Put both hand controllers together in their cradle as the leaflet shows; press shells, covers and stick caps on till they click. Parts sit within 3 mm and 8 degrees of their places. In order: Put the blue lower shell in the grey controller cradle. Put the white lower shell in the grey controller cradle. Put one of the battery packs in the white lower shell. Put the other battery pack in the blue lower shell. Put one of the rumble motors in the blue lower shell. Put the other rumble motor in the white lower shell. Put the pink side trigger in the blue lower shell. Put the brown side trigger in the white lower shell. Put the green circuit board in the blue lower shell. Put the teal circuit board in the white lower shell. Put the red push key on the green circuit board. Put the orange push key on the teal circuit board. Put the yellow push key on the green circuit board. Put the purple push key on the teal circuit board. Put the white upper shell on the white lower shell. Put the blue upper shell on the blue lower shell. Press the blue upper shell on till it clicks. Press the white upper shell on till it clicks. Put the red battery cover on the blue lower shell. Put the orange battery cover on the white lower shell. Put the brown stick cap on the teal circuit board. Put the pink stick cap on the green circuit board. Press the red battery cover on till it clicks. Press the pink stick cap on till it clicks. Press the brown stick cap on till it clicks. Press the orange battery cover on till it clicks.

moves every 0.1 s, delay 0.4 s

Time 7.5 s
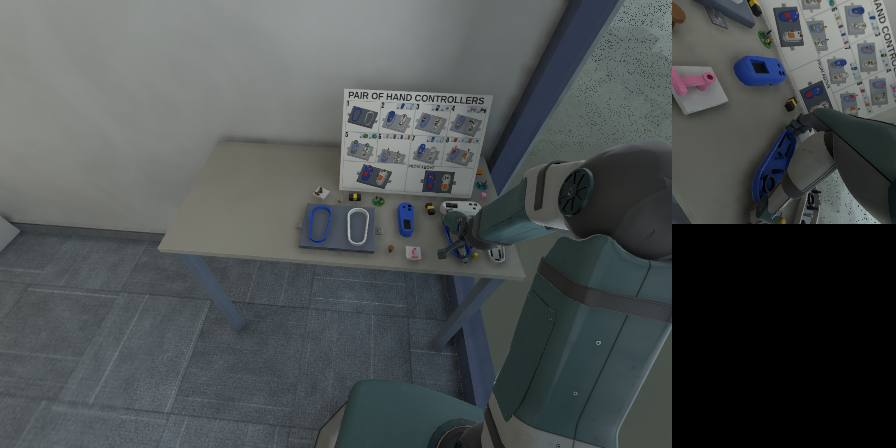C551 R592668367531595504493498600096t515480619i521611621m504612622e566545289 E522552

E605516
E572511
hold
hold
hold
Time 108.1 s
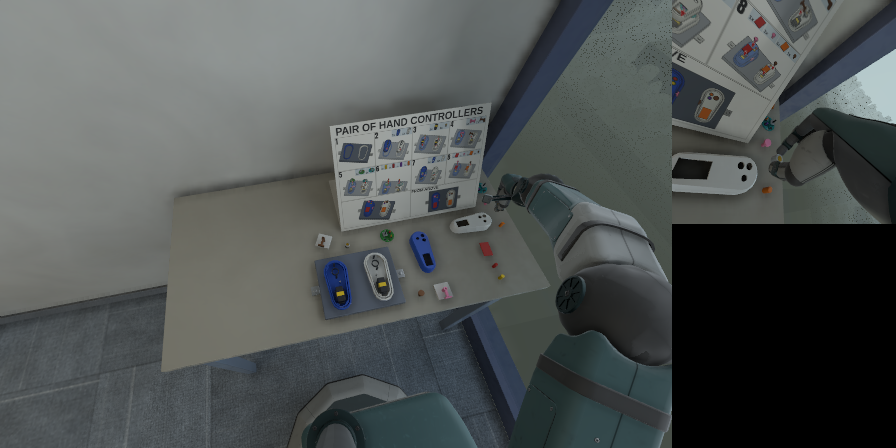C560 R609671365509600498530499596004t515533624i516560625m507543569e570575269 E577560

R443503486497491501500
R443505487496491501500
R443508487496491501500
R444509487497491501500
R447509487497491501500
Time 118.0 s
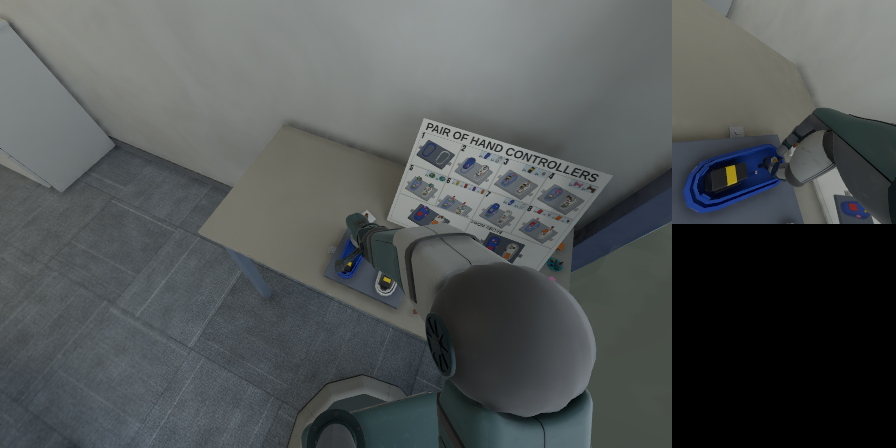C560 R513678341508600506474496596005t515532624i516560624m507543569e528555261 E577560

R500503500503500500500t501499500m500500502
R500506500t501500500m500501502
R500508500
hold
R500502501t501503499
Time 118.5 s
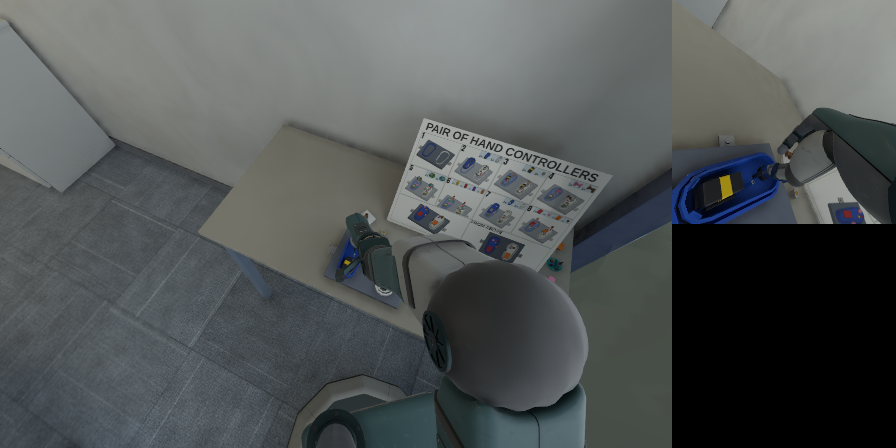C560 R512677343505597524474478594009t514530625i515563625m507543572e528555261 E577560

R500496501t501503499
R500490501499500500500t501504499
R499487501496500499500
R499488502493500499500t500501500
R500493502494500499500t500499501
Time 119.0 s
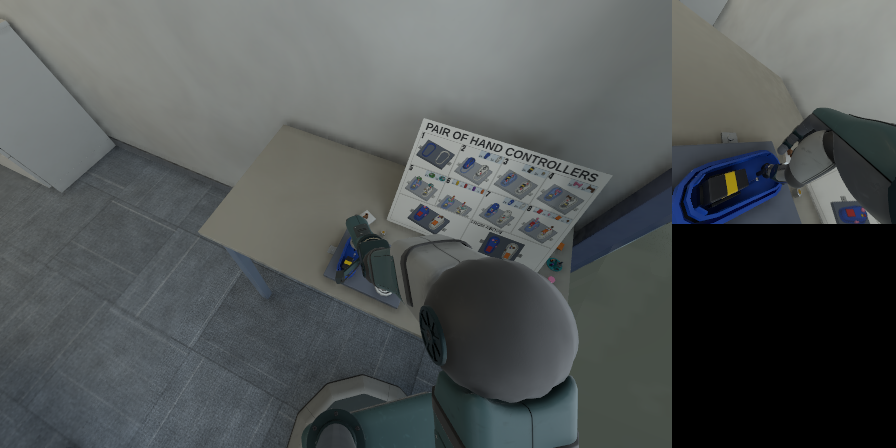C560 R513679343505597524474478594011t515528625i515563625m507544574e528557263 E577560

hold
hold
hold
R505493502500500499500t500497500i500503500
R514488506499501498500
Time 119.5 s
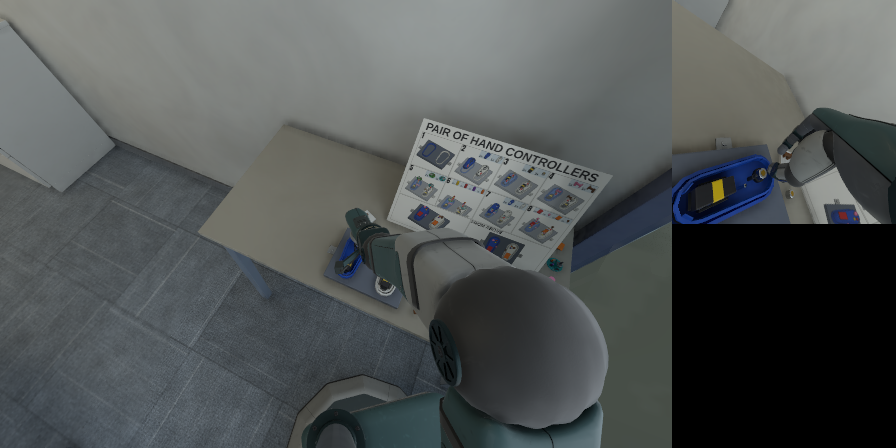C560 R512674343506598516473486595009t515530624i515563625m507544574e528553259 E577560

R529490512498502496500
R541497518497502494500
R540511518497501493500
R533522514497499494500
R519526508498498495500
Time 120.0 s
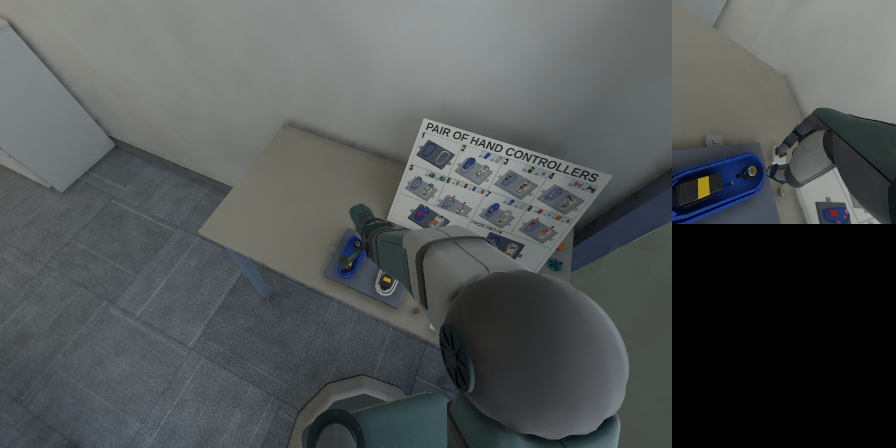C560 R517671345508598516474487596013t515527625i515566625m507544574e530552258 E577560

R508524503499498497500
R502515500500498498500
hold
hold
hold
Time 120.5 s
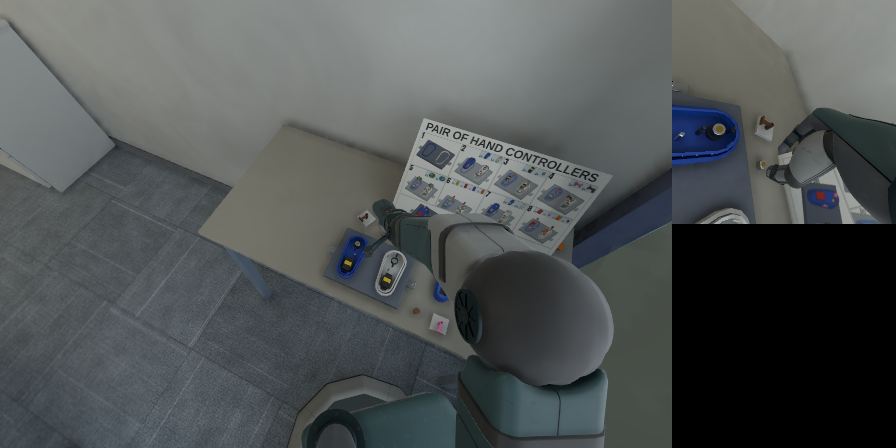C560 R533679352518598510473495596013t515527625i515566625m507544574e536558265 E577560

R500507500t500504499i500498499
R500513500t500506499i500497499m500500498
R500512500t500503500i500499500m499500500
R500507499t500502499i500499500m500500499
R500504499t500501500i500499500m500500498
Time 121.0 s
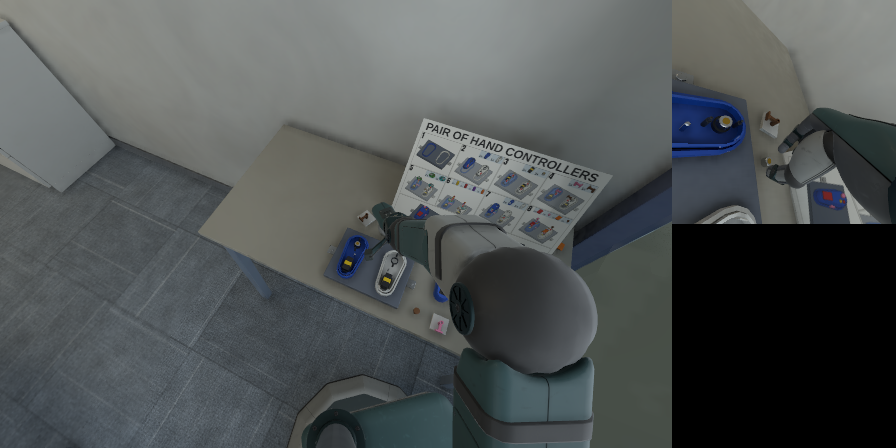C560 R533682352519597511471495596013t515527625i515566625m507544574e536561267 E577560

R500502500t500502500m500500497
Rt500501500i500499500m500500497
R500501500i500499500
Rt500501500
Rt500502500
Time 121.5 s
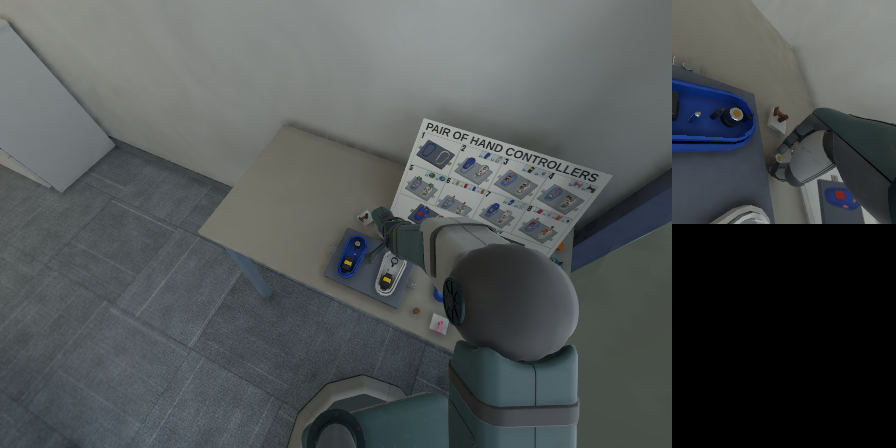C560 R533687352519598511471495596007t515532624i516563625m507544572e536564269 E577560

Rm500500499
Ri500499500
hold
hold
Rt500502500i500499500
hold
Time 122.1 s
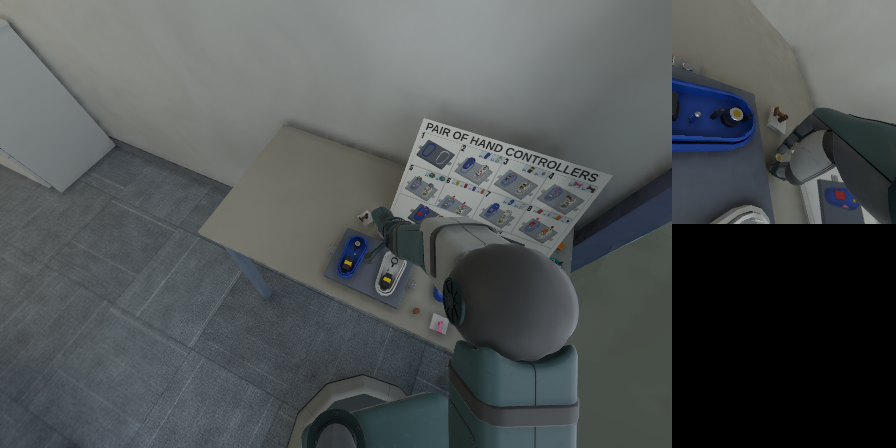C560 R533687352519598511471495596005t515533624i516562625m507544569e536564269 E577560

hold
Rt500502499i500498500
R500500500
R500492500
R500482500498500500500t501502500
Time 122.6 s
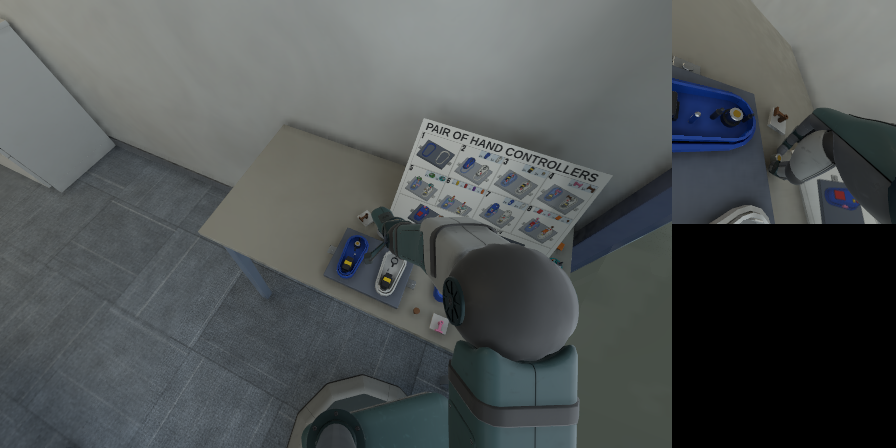C560 R533687352519598511471495596004t515533624i516561625m507544569e536564269 E577560

R500470497495500500500
R502464492493500500500
R506472476492501500500i500498499
R509485461491502500500t500502499i500497499
R510496458491502500500
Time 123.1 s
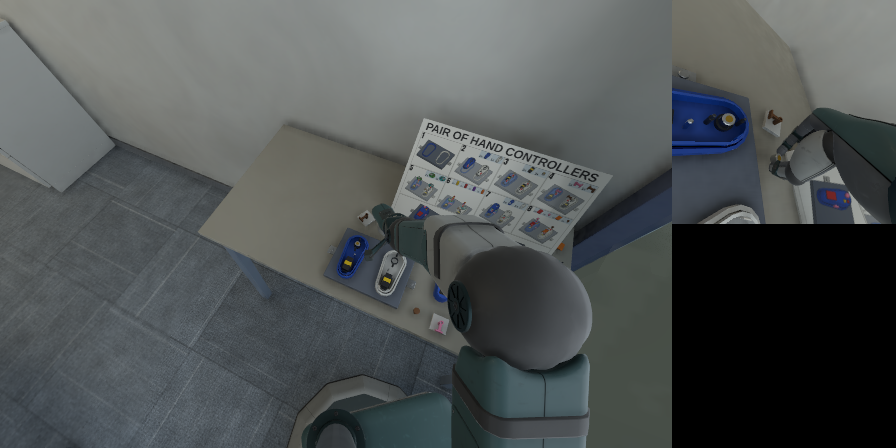C560 R533682352519598509471497596004t515534624i516561625m507544569e536562267 E577560

R509503462491502500500
R507509474493501500500
R504513486496500500500
R502509495498500500500
hold
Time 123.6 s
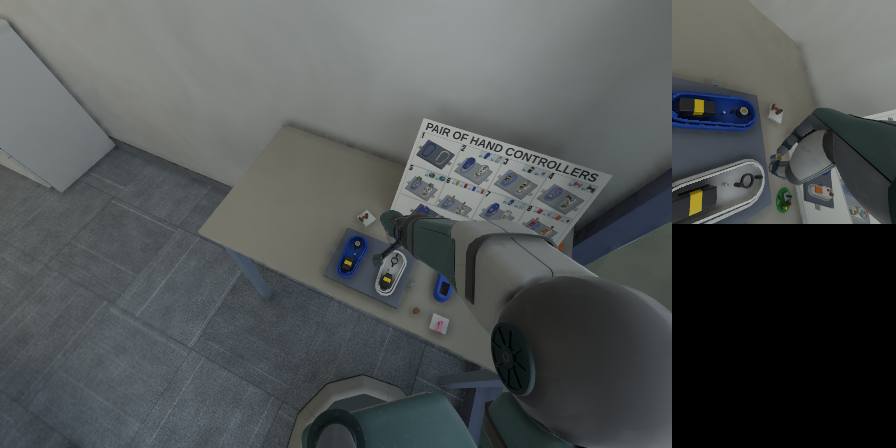C560 R537672335520598494474512596003t515534624i516560625m507544569e538550256 E577560

R500500500
hold
R500501500
R500506499
R501511498
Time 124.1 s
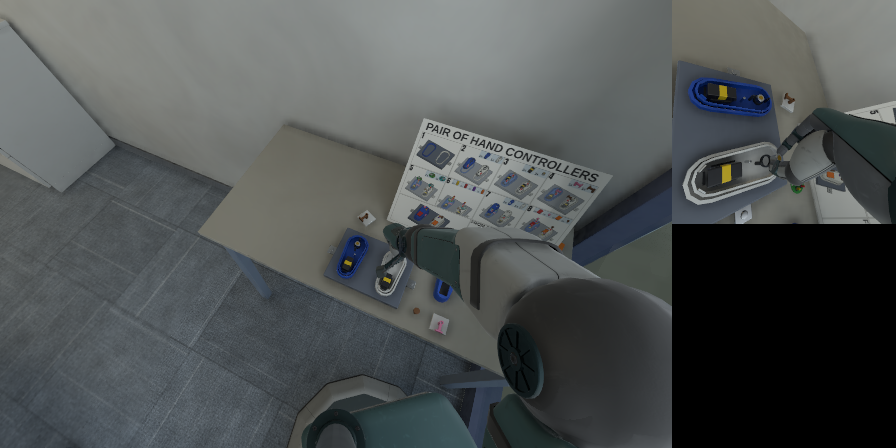C560 R538676329520597488474517595003t515534624i516560625m507544569e538549256 E577560

R501510499500499500500
R500506500
R500503500
R500502500500500500500
R500502501
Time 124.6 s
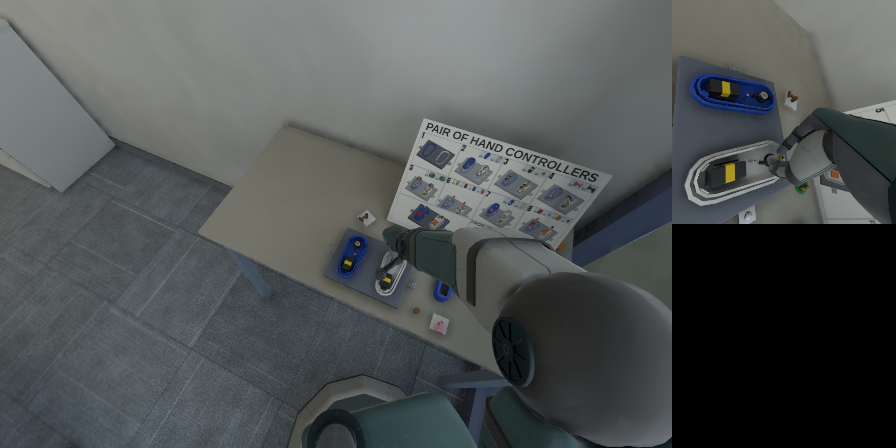C560 R538679329520597488474517595003t515534624i516560625m507544569e538550257 E577560

R500501502
R500501501501500500500
R500501500503500500500
R500501498507500500500
R500502497510500500500
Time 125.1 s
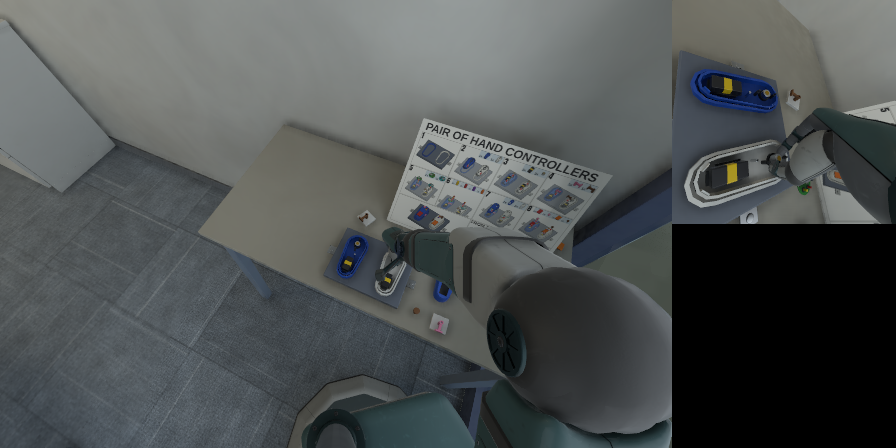C560 R538681329520597488474517595003t515533624i516559624m507544569e538552259 E577560

R500502496512500500500
R500502496511500500500t500504499
R500502497507500500500
hold
hold
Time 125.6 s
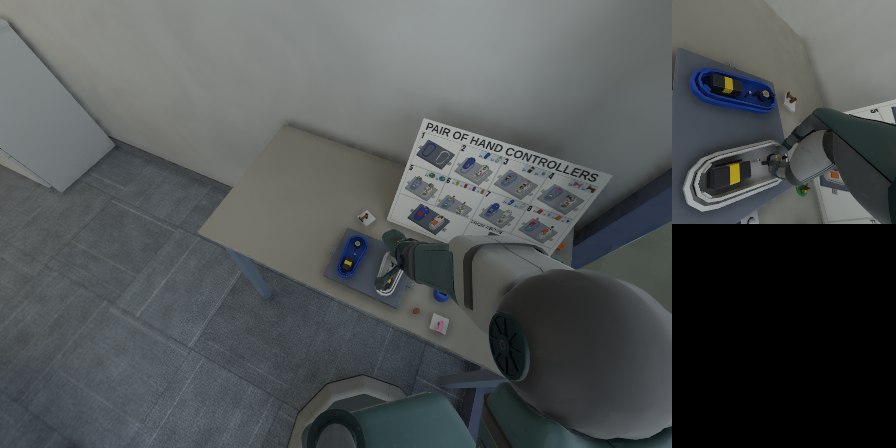C560 R538681329520598500474506596004t515533624i516559624m507544569e538551258 E577560

hold
Rt500501500i500499500
Rt500499500i500499500
Ri500501500
hold
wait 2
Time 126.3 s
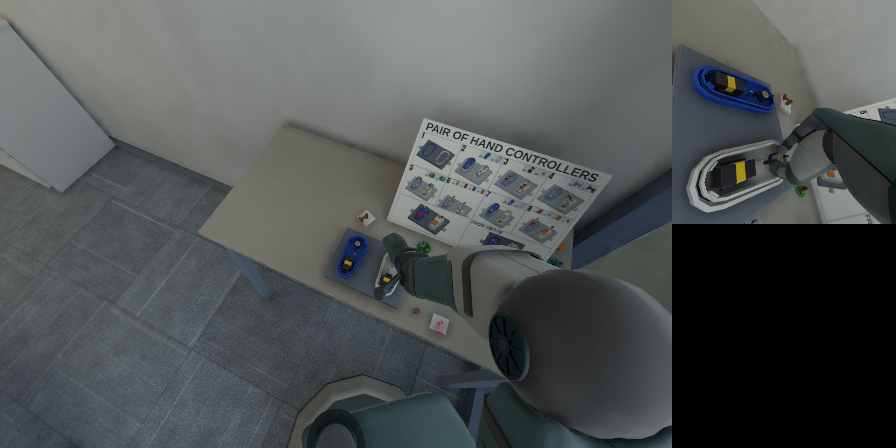C560 R538682329520598508474497596003t514534624i516560625m507544569e538551258 E577560

hold
hold
hold
Rt500499500i500502500
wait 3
R500492500i499503501
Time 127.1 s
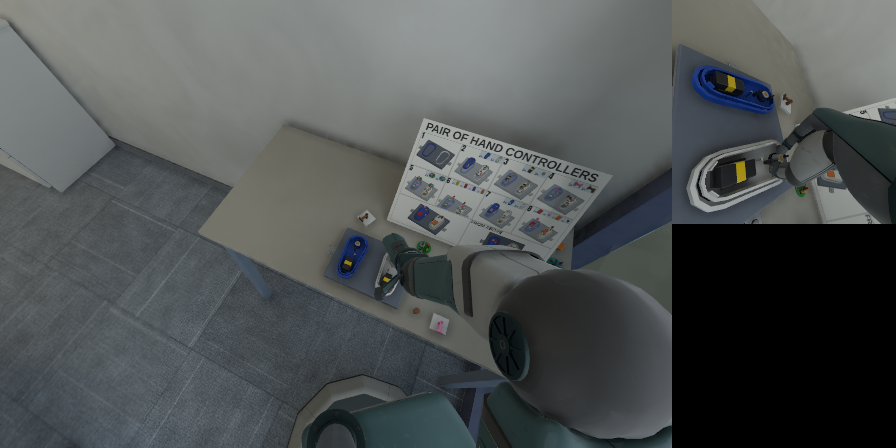C560 R538682328520598508474497597004t514533624i516560625m507544569e538551258 E577560

R500486501501500500500
R499489502506500500500
R498496503511499500500t501499500m500500502
R497500505513499500500t501498501
R497501504513499500500m500500502
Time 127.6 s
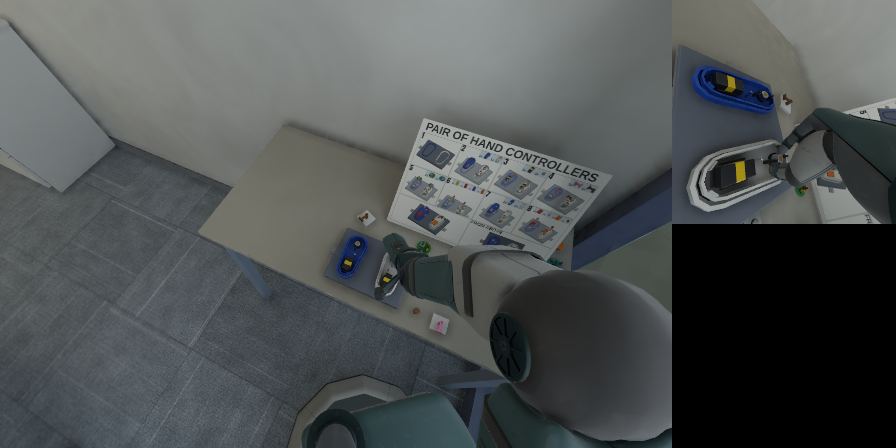C560 R538680328520598508474498597006t514532624i516561625m507544569e538550257 E577560

R498501502509500500500m500500502
R500503500m500500502
R500505500m500500502
R500508501m499500502
Rt501500500
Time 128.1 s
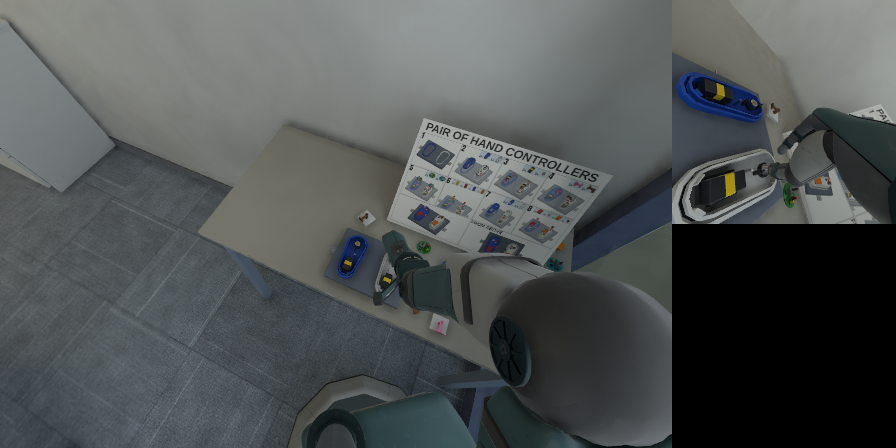C560 R537678331520594526473480594008t515530624i515563625m507544571e538551258 E577560

Rm500500501
R500500502
R500493502499500500500
R499489503495500500500t501500500
R499488502492500500500
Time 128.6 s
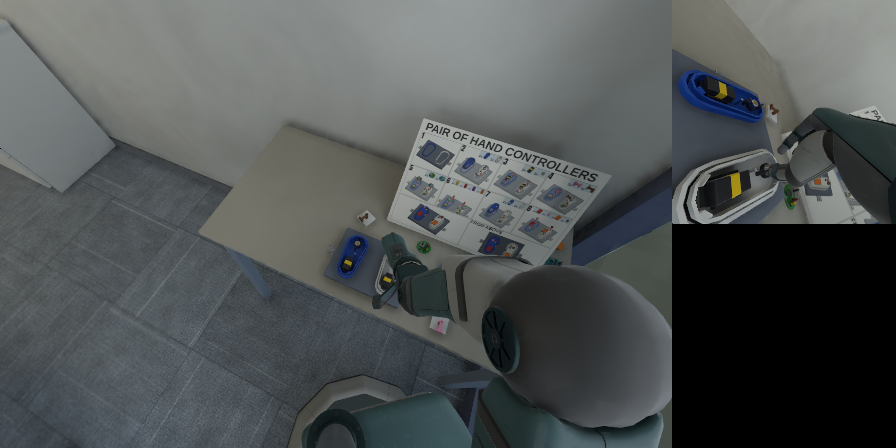C560 R537679331520594529473477594009t514530624i515563625m506544574e538553260 E577560

R499493501494500500500
hold
R500499500
hold
hold
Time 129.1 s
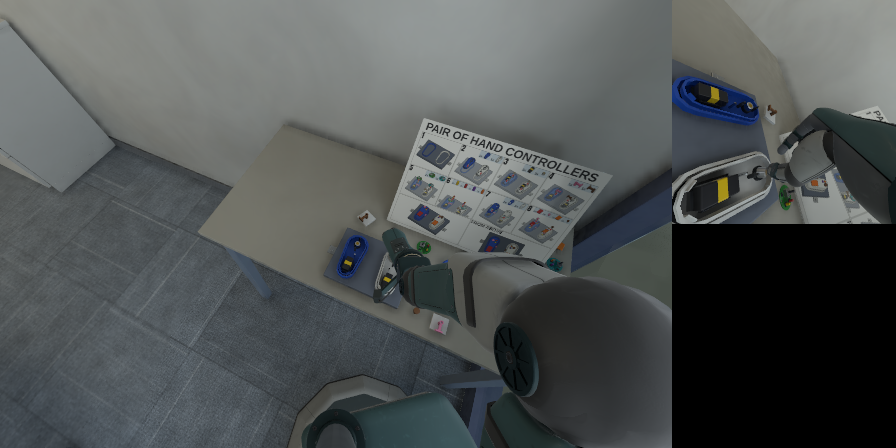C560 R537675332520595522473484595009t516530624i515563625m507544574e538549256 E577560

hold
R500501500501500500500
R501505501506500500500
R502509503510500500500
R502509502508500500500
R501508500t499500500
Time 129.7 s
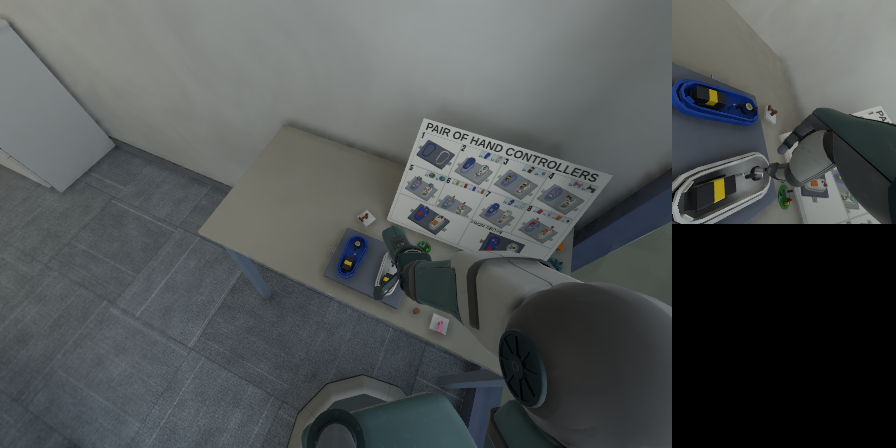C560 R537674332520596521473485595009t516530624i515563625m507544574e538548255 E577560

R499505499
R498505498
R498505498t502498501
R498505497t503497501
R498505497t504495501
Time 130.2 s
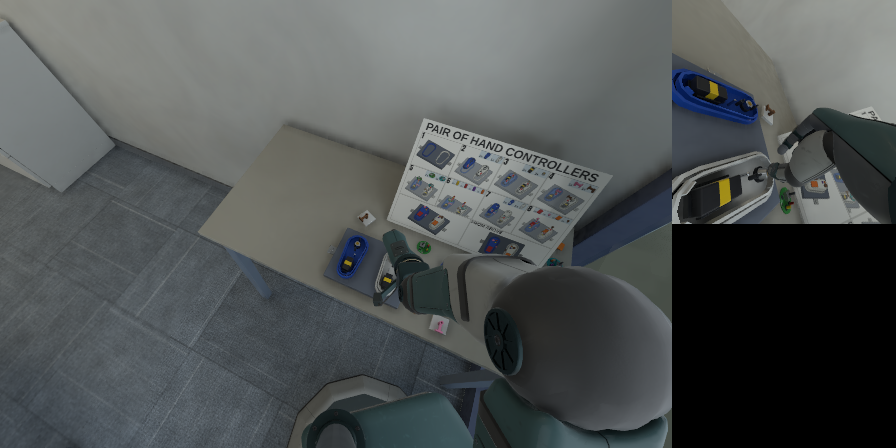C560 R538678333520593530473475593008t515531624i515563625m507544574e538552259 E577560

R498505497t505494502
R498505498t506492502
R498503498499499500500t508491503
R498498498t509490503
R499492498t510489503
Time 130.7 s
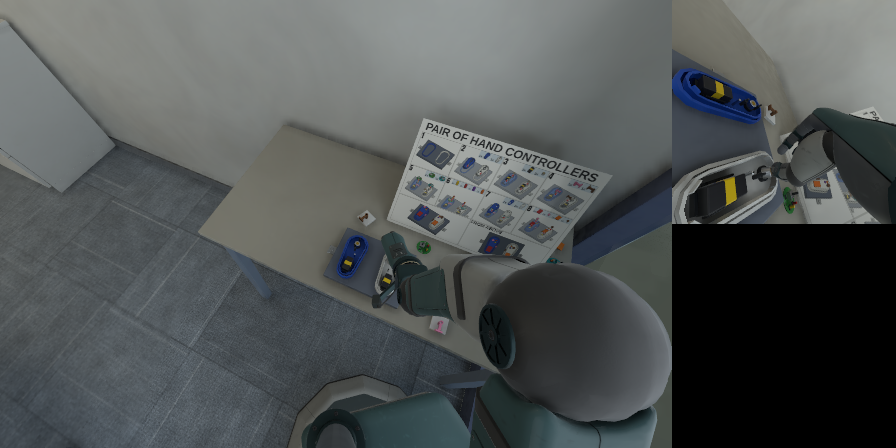C560 R537679332520593531473475593004t511534623i515563625m507544574e538553260 E577560

R499489499497500501500t509489502
R499488500496500501500
R501492500497500500500t498501499
R501497500t495505499
Rt495505499
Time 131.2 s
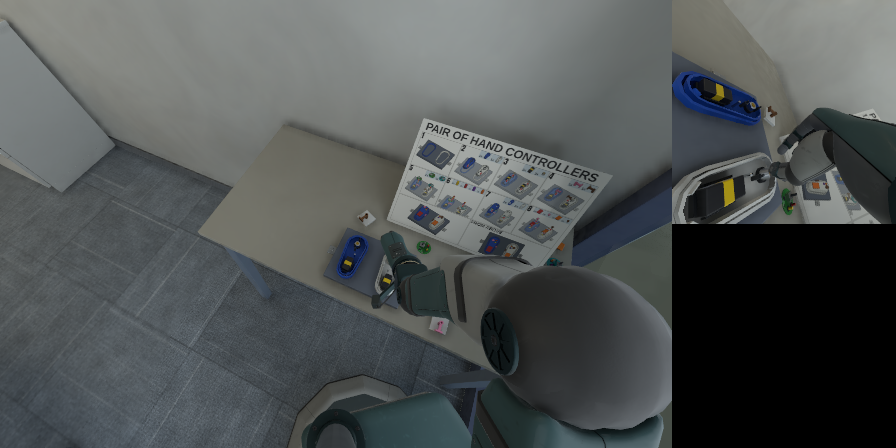C560 R536677332520593531472476593008t515531624i515563625m507544574e538552258 E577560

hold
Rt499502500
hold
hold
R502505501502501500500
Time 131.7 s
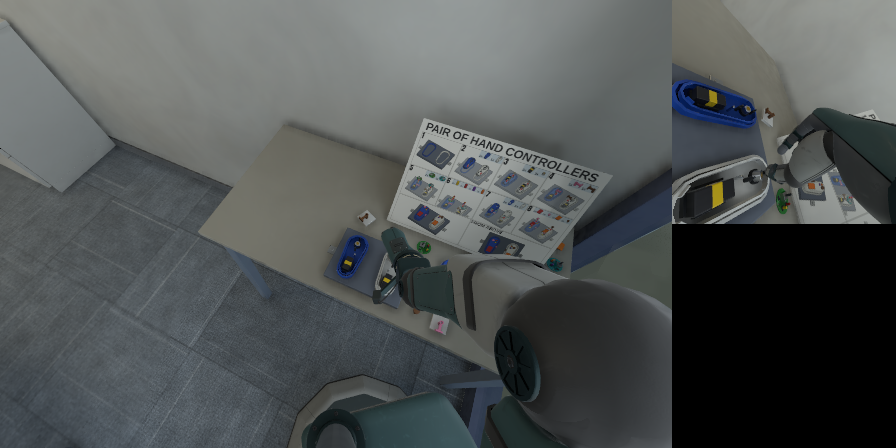C560 R536674332520594527472479594011t516528625i515563625m507544574e538549255 E577560

R503510501504501500500
R502510501
R501508500
R500505499
R499505498
R498505497t502497500
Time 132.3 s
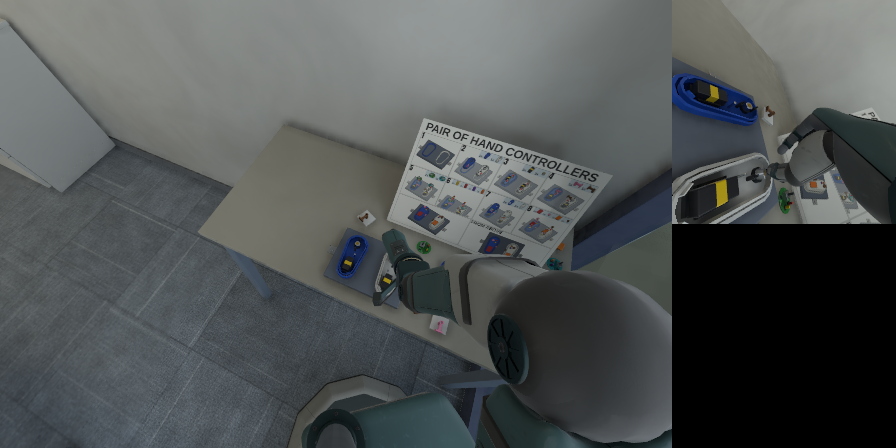C560 R537677332520593529473476593009t515530625i515563625m507544574e538551258 E577560

R497505497
R497505497t504494501
R497505497500499500500t505492502
Rt507491503
R498503498t508490503
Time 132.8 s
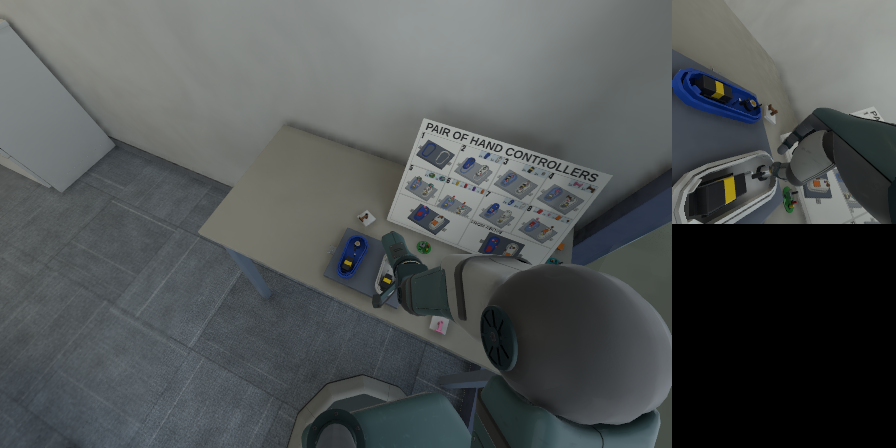C560 R537679332520593530473476593004t512534623i515563625m507544574e538553260 E577560

R499497498t510489503
R499492497t511488503
R499489498498500501500t510489503
R500488499t505493502
R501492500t497503499
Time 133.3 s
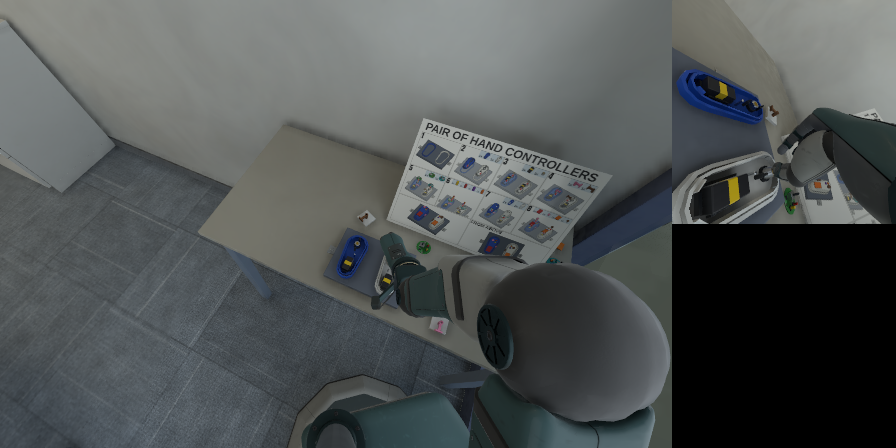C560 R536679332520593531472476593004t511534623i515563625m507544574e537553260 E577560

Rt494506499
R500499500500500500500
Rt497503499
R500499499499500500500t499500499i500502500
R502496498497500500500
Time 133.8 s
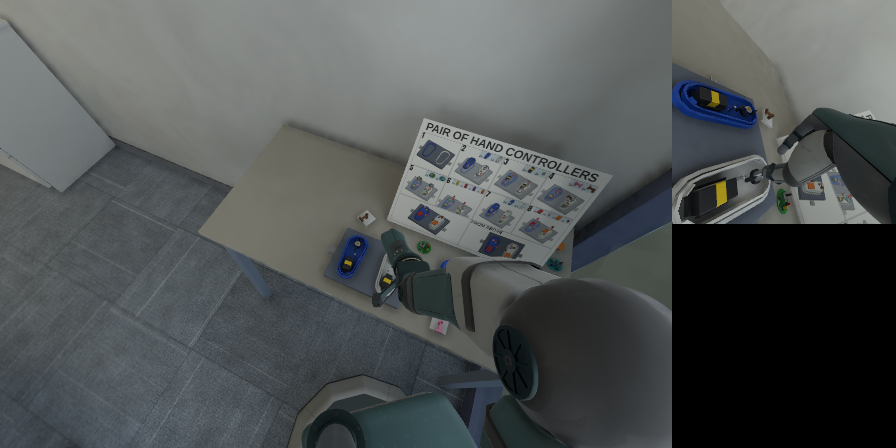C560 R536674331520594529472477593013t519526625i515563625m507544574e538549256 E577560

R503494496494500499500i500502500
R504500495490499498500
R504508495486498497500
R502512497488498498500
R500512499491498499500
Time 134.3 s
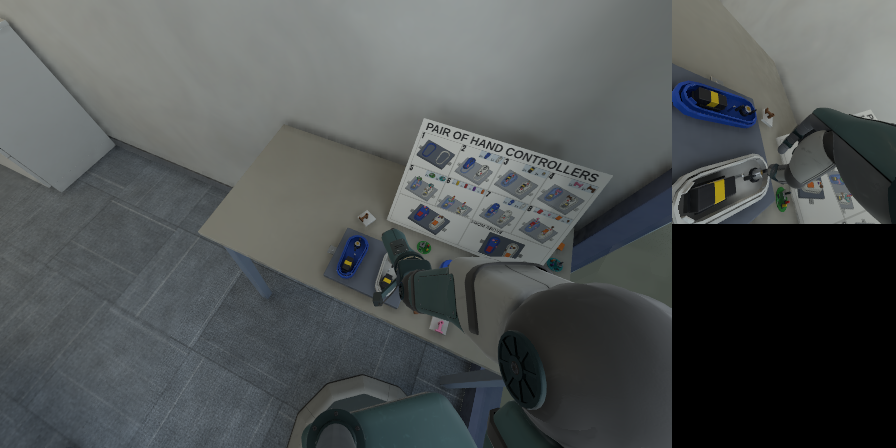C560 R537673330520594526472480594011t515529624i515565625m507544574e538548255 E577560

R500507500495499499500
hold
hold
hold
R500506500503499499500t500501500i500498500
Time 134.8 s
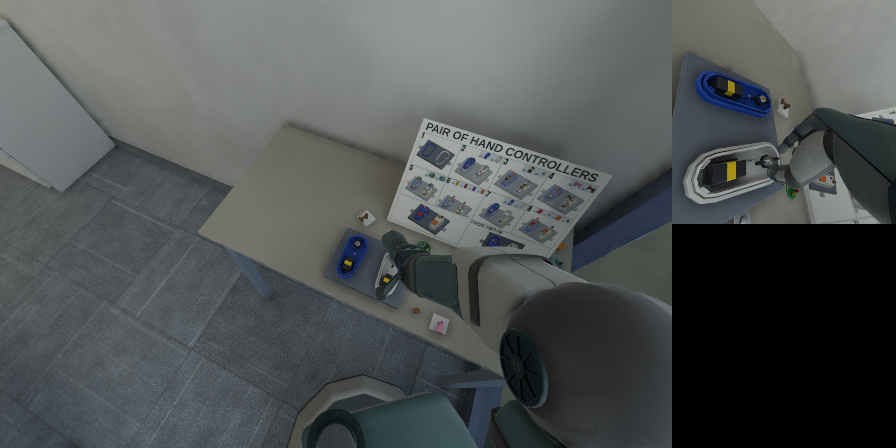C560 R538677328523597508469500595012t515528624i515565625m507544574e538548255 E577560

R500511501506498499500t500503500i500497500m500500498
R500511500505499499500t500501500i500499500m499500500
R500508500t500503499i500497499m500500499
R500506500t500503500m500500498
Rt500502500m500500497
Rm500500497
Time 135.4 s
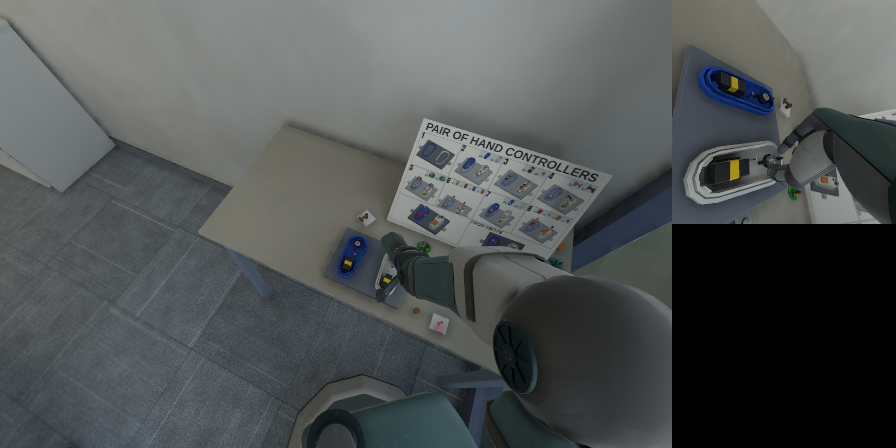C560 R538680329525596512467497594010t515529624i515564625m507544574e538550257 E577560

hold
hold
hold
hold
R499501499503498499500
R499500499507497497500
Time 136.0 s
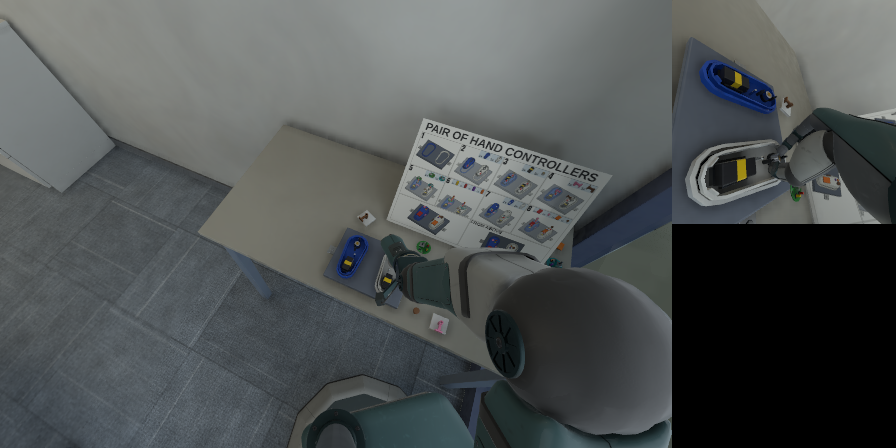C560 R538682329525596514467494594005t515532624i516560624m506544570e538552259 E577560

R499500499509496496500
R499500499510496496500t500501500i500500501
R500500499509497497500
R500500499508498498500t500502500
R500501499505498498500t500503500i500498500
R500501500503499499500
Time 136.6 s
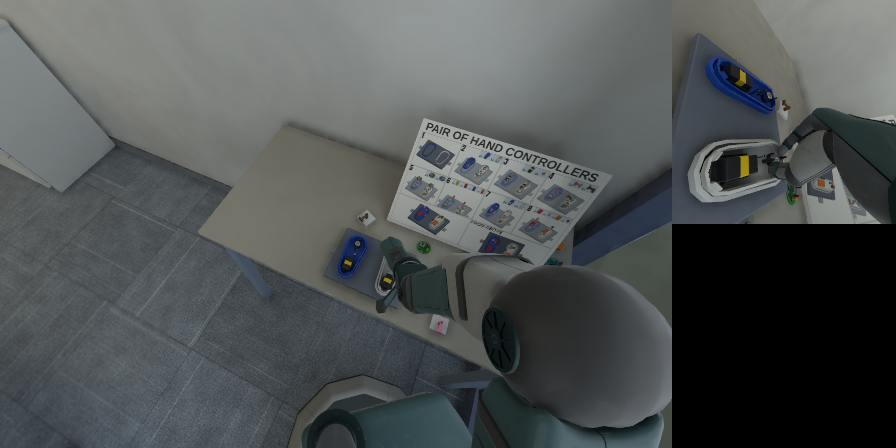C560 R538681329528592527462485591005t515532624i516560625m506544570e538553260 E577560

R499502500t500503499
Ri500498499
Rt501503499
hold
hold
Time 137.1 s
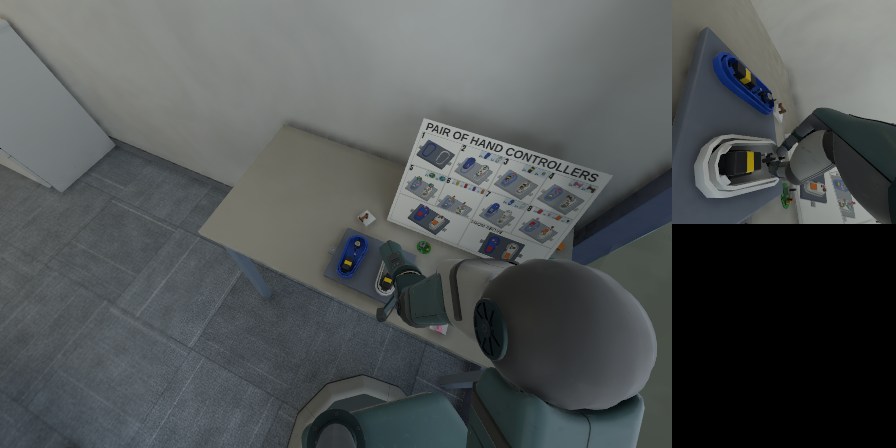C560 R538681329530588536460478589004t515533624i516559625m506544569e538555261 E577560

hold
hold
Rt502503500
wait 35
R500502500
R500503500
hold
hold
hold
hold
hold
hold
hold
hold
Rt502502500
Rt501501500i500499500
Rt500499500i500501500
Rt500497500i500503500
hold
hold
Rt501499500
hold
Ri499503501
Ri499504501
Rt502499501
R500500501i499505501
R500493501499500500500
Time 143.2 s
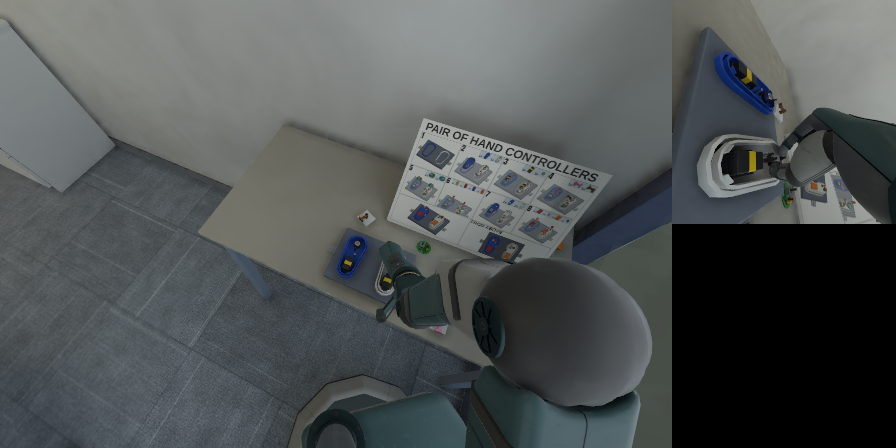C560 R538682329530588536460478589005t513532624i516560624m506544569e538555262 E577560

R500487501497501501500t502499500
R500487501492502503500t500499500i500501500m500500501
R500489502487504504500t500497500i500501500m500500502
R500493502486505505500m500500502
R500496501487505505500m500500502
R500501500489504503500i500501500m500500502
R500505501493502502500m500500502
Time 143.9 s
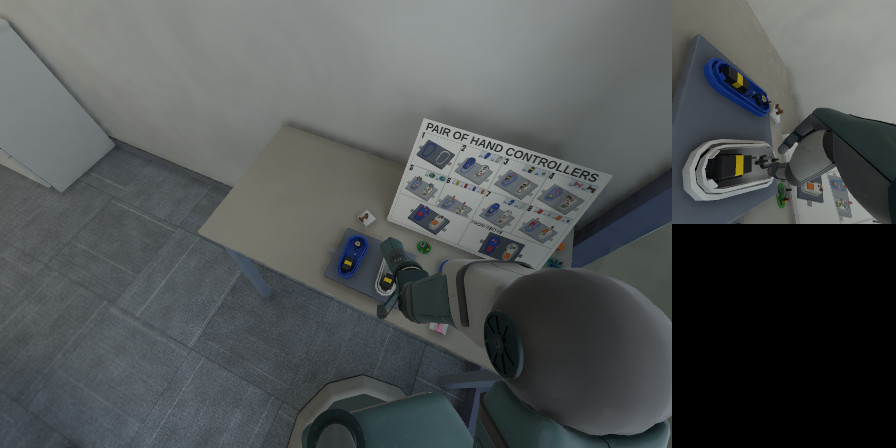C560 R538678329529591530461482590009t515531624i515564625m506544570e538551258 E577560

R500504501497501501500m500500502
hold
hold
R501506500503501500500t500501500i500499500
R501511501505501501500t500504499i500497499m500500499
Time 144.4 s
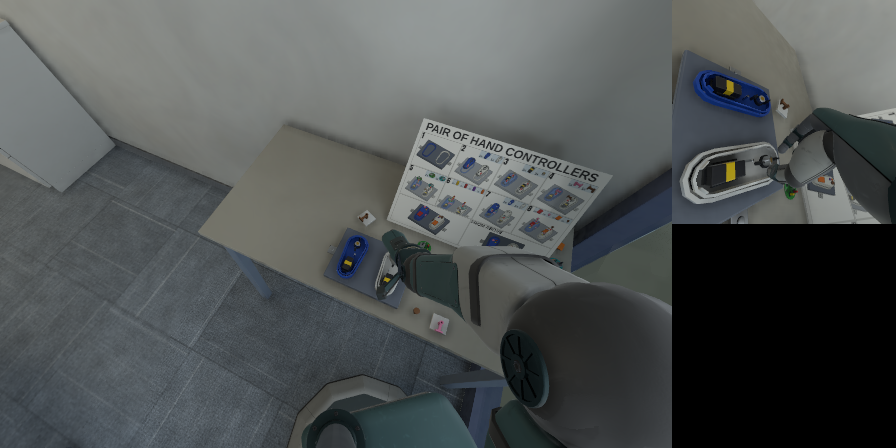C560 R538677329524597508469499595012t515528625i515566625m507544573e538549255 E577560

R501511500t500502500i500497500m499500500
R500508500t500503499i500497499m500500499
R500506499500500500500i500499500m500500498
Rt500503499m500500497
R499502500m500500497
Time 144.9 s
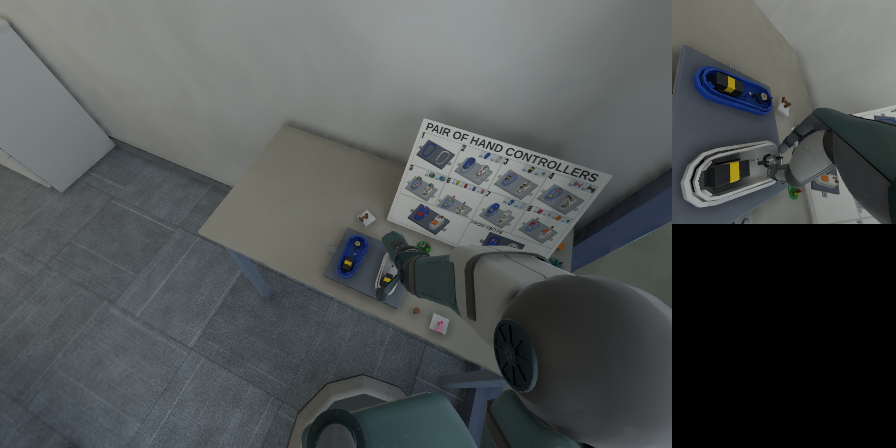C560 R538680329523597511470496595010t515529624i515565625m507543574e538550257 E577560

hold
hold
Rm500500499
hold
hold
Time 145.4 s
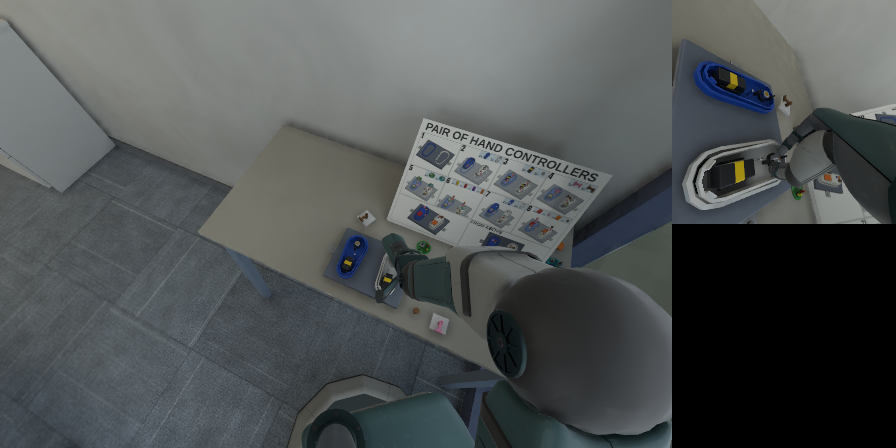C560 R538682329523597512470495595004t515533623i516559624m506544570e538552259 E577560

R499500500
R499498500
R499497500
R500496500i500501500
R500496500i500501500
R500496499
R500497499
Rt500501501i500499501m500500505
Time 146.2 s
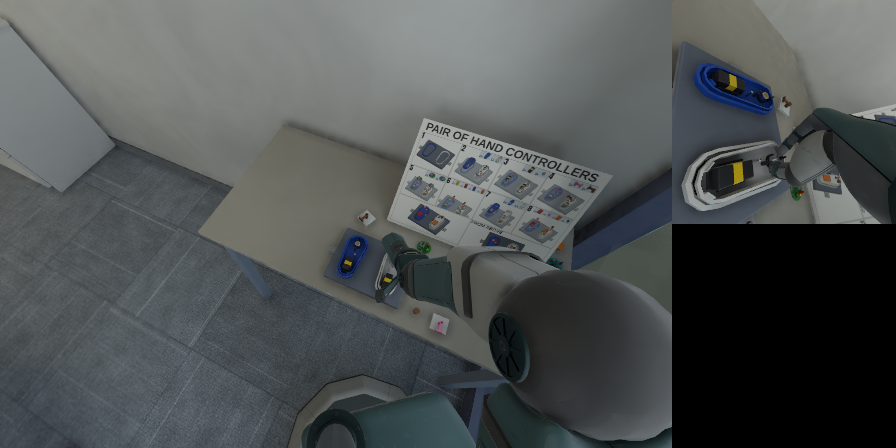C560 R538681329523597512470495595004t515533623i516561624m506544569e538551258 E577560

hold
Rt500502501i500498501
Rt500504500i500496500
Rt500504500i500495500
Rt500504500i501495500
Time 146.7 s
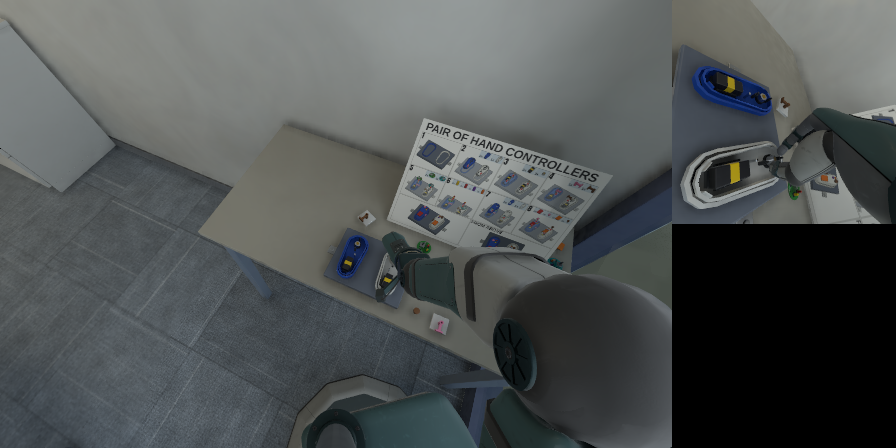C560 R538679329523597512470495595004t515534624i516561625m507543572e538550257 E577560

Rt500504500i501495500
Rt500498500i500497500
R500499500t500490500i499509500
R500497500t500488500
R500496500t500493500
